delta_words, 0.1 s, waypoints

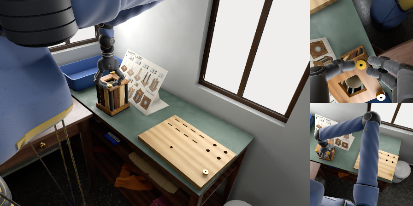R -221 645 1098, -1 100 0, -96 0 -28, 26, tips 0 -25 158, 15 23 160, -15 23 161. Camera 1611, 3 56 83, 100 -5 0

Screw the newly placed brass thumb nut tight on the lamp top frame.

R up 1 ccw 47t500500500i500500500m500500500
